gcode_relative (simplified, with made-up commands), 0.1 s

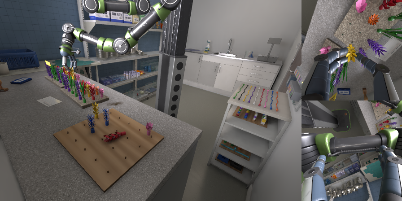R 258 -223 1550, 0 0 -100, 100 0 0, 126, tips 0 -75 146, 12 74 147, -12 74 147. L 643 -44 1060, -1 -4 -100, 54 84 -3, 16, tips 0 17 145, 12 -17 146, -12 -15 146. Base. Camera 558 1020 1324, -40 -80 -45, -91 41 6

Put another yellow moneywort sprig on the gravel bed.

T2 G91 G1 X0.2 Y-0.2 Z-2.6 A0.0 B0.0 C0.0 S1.8
